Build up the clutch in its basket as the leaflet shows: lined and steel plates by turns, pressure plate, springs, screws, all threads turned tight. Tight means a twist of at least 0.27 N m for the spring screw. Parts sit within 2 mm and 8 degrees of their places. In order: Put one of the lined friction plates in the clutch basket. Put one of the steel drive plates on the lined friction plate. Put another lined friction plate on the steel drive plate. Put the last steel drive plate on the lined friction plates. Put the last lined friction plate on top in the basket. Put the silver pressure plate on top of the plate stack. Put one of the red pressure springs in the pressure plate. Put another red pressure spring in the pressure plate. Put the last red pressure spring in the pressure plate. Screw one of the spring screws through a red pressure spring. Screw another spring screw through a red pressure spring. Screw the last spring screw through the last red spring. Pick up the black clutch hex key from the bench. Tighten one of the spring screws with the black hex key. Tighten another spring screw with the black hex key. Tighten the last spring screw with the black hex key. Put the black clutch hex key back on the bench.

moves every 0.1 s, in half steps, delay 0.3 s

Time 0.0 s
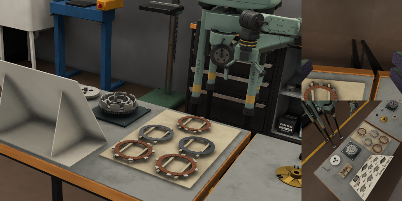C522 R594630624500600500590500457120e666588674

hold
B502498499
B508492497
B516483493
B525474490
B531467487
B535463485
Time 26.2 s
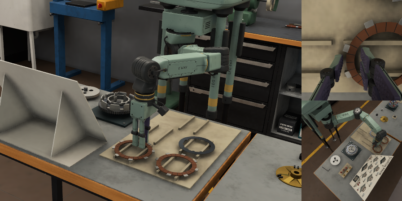C522 R497657545500600500448500415030e562603607

hold
hold
hold
hold
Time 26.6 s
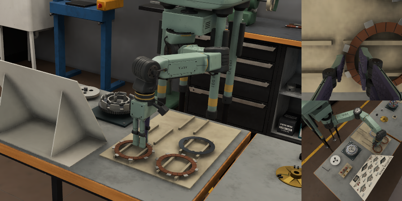C522 R497657545500600500448499415019e562603608

hold
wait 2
R500492500
R500482500
R500464500
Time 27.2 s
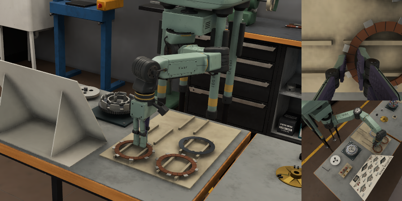C522 R497657545500600500448500415018e562603608

R500448500
R501428502
R503416512
R514428543500506500500
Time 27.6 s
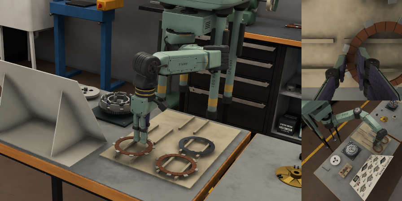C522 R497652545500600500448500414018e562601608

R524454579502514499500e559478528
R517478606502518499500e573490533
R500494619502520499500
R480502626502522499500
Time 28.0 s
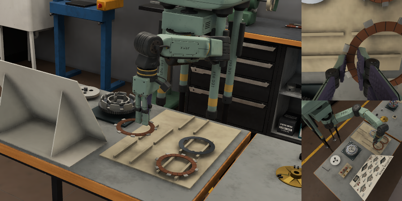C522 R499636554500600499444499417018e567593612

R469502626503522501500
R462500626503520501500
R461500624503520501500
R459500625503520501500
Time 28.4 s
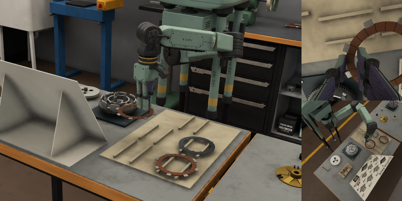C522 R497636578500600499433499426018e577591618

R459502623503520501500
R461504617503520501500e481494492
R464508603503518501500
R474518574503512501500
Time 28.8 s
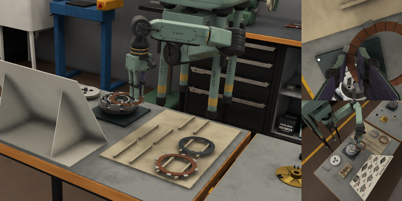C522 R490635600500600499424499435018e578588619

R486524543503508501500
R494518520
hold
hold
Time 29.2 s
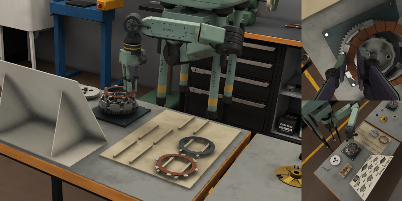C522 R484639619500600500417500444018e573587617

R500500500
R500502500
R500510500500502500500
R498518501
R498522501500502500500
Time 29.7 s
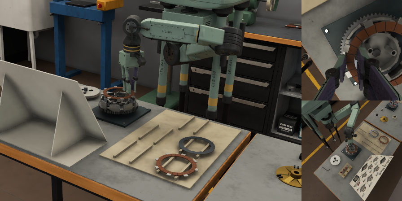C522 R483639620500600500417500444018e573588617

R500520500498502501510
R500514500498502501507
R501504502500500500500
hold
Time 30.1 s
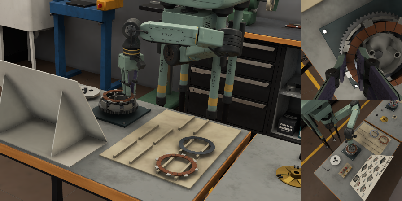C522 R483643620500600500416500445018e573589617

R500500500
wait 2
R504476495
R512454488500498500506
R537452464500492500500
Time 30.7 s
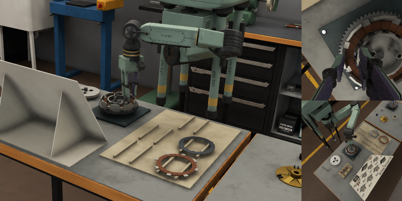C522 R483644621500600500416500445025e573589616

R563468438500486500500e553512526
R582484420500484500500
R590496413500484500500
R592500412499482498500
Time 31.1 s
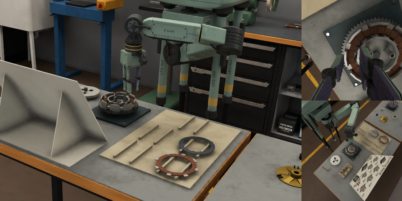C522 R486637617500600500417500444029e576587619

R593500411499482498500
R592500412499482498500
R592502409499482498500e531520521
R591502410499482498500
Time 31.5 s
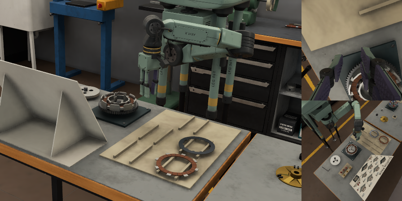C522 R506635598499600500426500433031e592593627

R591502410499482498500
R592498412499482498500
R592502412499482498500e504482511
R583508417497482499500e500480507
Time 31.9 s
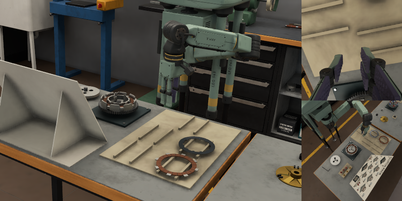C522 R523635582500600501434500425031e596596630

R573516428497484499500
R552532447497490499500
R530544468499494498500
R511548487
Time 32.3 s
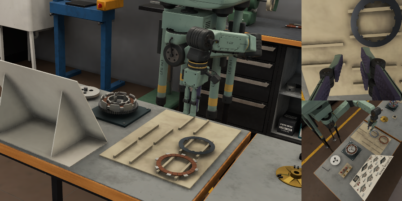C522 R541636564500600501444501417031e597594632

R503542493
R501528497
hold
R498500501
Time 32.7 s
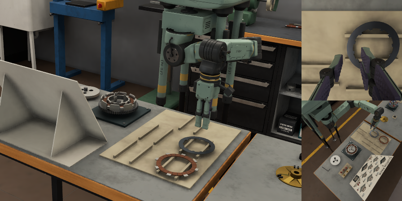C522 R549643557500600501449501414031e598598631

hold
R500502500
R501514502
R500528504
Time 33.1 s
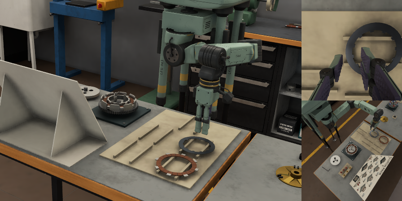C522 R549647556500600500448500414031e598599631

R500536504
R499534503
R500530500
R500526500498500501500
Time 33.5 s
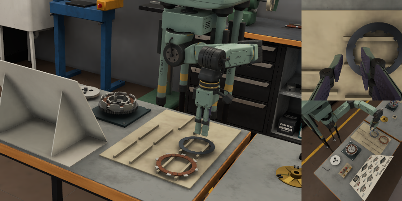C522 R549650557500600500448500414031e599601631

hold
R500506500
R500500500
R500500500500500500469
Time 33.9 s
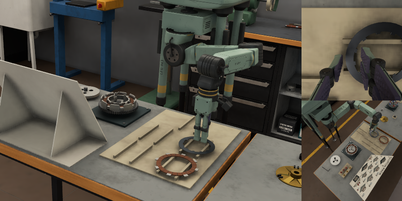C522 R549656557500600500448500414031e600604631

hold
hold
hold
hold
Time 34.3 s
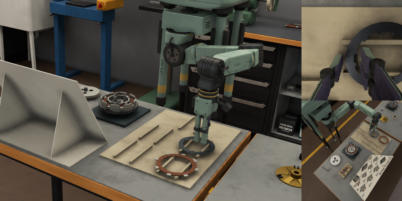C522 R549657557500600500448499414028e600604632

hold
hold
hold
R500492500
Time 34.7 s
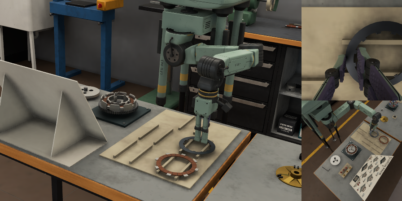C522 R549657557500600500448500414018e600604632

R500482500
R500462500
R500444500
R498422504
R490416511
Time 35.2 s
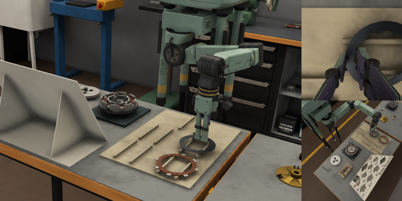C522 R549655557500600500448500414018e600603632

R464432533500504500500
R436456560500506500500
R416480581502506499500
R410494587502506499500e497490502
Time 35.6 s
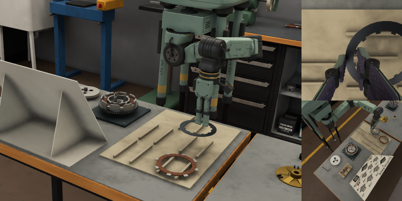C522 R546638560499600499448499415018e598594633

R405502590501508502500
R403502591501508502500
R405500590501508502500
R403500591501508502500
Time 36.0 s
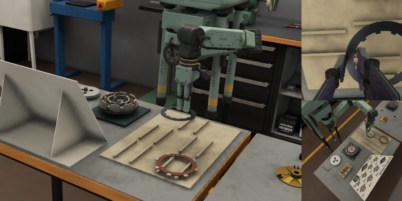C522 R530635575501600499444500417018e598591634

R401500592503508501500
R401500592503508501500e453486465
R404500593501508502500e447512450
R404500593501508502500e438508448
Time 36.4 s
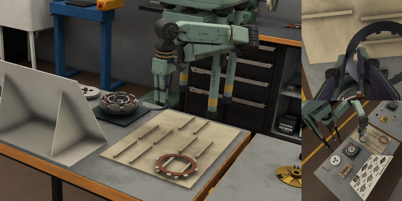C522 R508635596501600499439500421018e591586630

R411504584501506502500e431490460
R419506575501506502500e433478470
R441516557e449492477
R464522533501502502500e467514476
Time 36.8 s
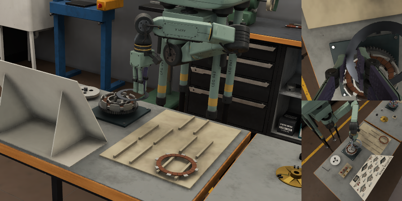C522 R492635612501600499435500424018e582586623

R485520514e487522482
R495508503
hold
hold
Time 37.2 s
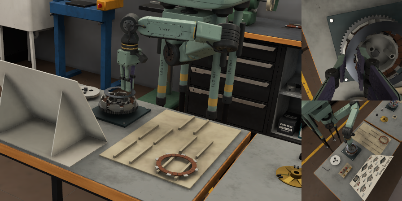C522 R481639623500600500433500425018e571585618

R499508498500506500500
R499518498500508500500
R497522499500506500500
R498520501500502500510
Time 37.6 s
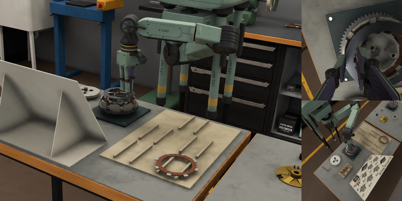C522 R481640623500600500433500425018e571586617

R500512500500502500507
hold
hold
hold
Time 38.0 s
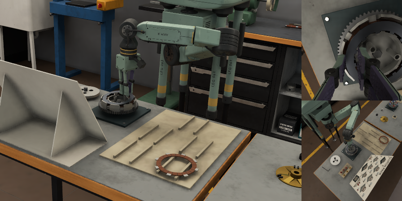C522 R480644623500600500431500428022e570588616

hold
R502474496
R509452483500498500511
R526452450500496500500
R544470418500494500500
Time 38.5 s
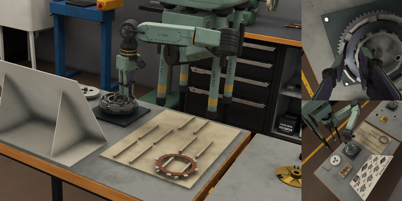C522 R481644622500600500430500428025e570588616

R555486394500492500500e541526510
R560496387500492500500
R561500381500492500500
R560500382499492498500
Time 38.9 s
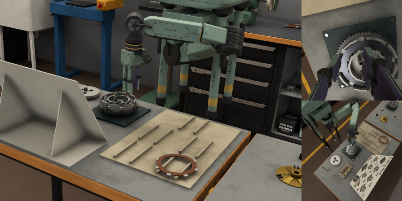C522 R487635611500600500432500426036e575587618

R559500385497492499500
R558502383497492499500
R561502381497492499500
R559502385499492498500
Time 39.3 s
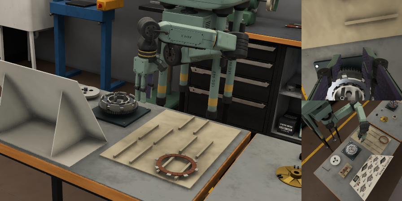C522 R499635587500600501437501423036e581592620

R560500382497492499500
R560500382497492499500
R560500382497492499500
R558502383497492499500
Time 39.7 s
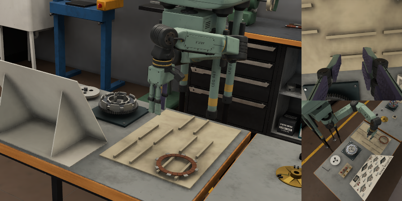C522 R511635563499600501441501419036e580594618

R555508390497494499500
R549518403496494498500
R535532430496496498500
R520542455
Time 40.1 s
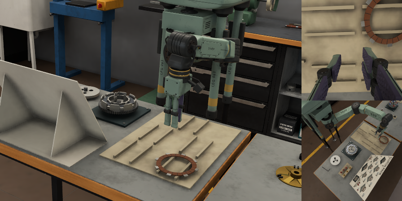C522 R524635539499600501446500416036e572596614

R508548479497498499500
R502544492
R498530497
R499512498
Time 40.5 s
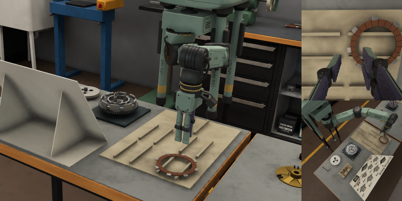C522 R530643526499600501448500414036e563600608

hold
hold
R501514502
R501530502
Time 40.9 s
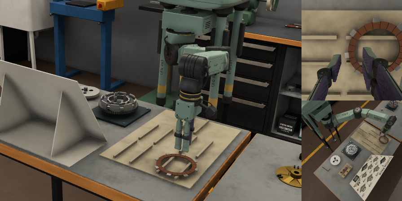C522 R530647526500600500449500414036e564602608

R503538501
R500534500
R501530502
R500526500
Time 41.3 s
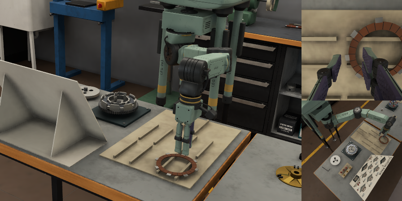C522 R530652526500600500448500414036e565604608

R500516500
R500506500
hold
R502500499500500500464
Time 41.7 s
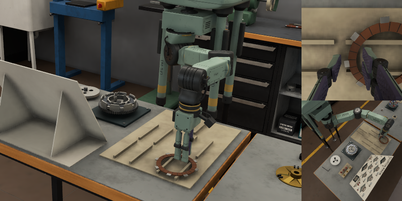C522 R530657526500600500449500414036e567607608

hold
R500500500
hold
hold
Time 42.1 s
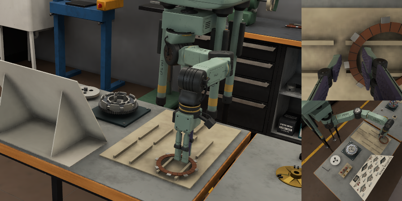C522 R531657526500600500449500414032e567607608

hold
hold
hold
R500492500
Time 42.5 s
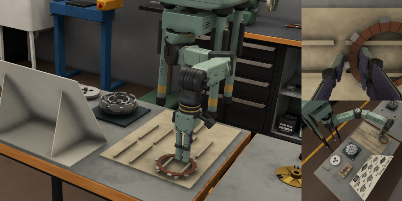C522 R531657526500600500449500414025e567607608

R500484500
R500468500
R500452500
R498432501
R495420508
R484428531500502500500
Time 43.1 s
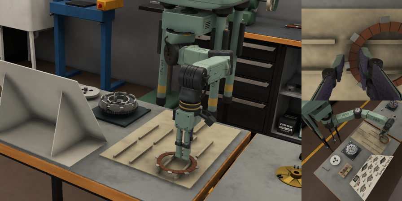C522 R531654526500600500449500414025e566605608

R471444560e535476519
R457470587500504500500
R449490601
R443500611503504501500
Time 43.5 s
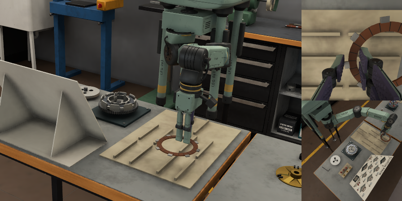C522 R529639528500600500448499414025e565598609

R443500614503504501500
R444500613503504501500
R443502611503504501500
R442502612503504501500
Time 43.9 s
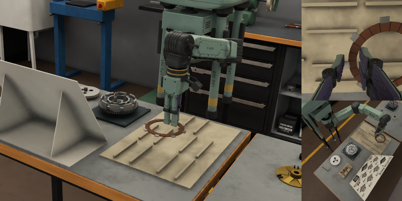C522 R520635548500600499446499416025e576596615

R443502611503504501500
R443500611503504501500
R445500610503504501500e496494500
R443500611503504501500
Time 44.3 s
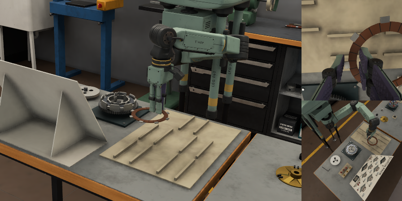C522 R508636570501600499444499417025e582594619

R444502609503504501500
R442500610
R443500611501504502500
R448504604501504502500
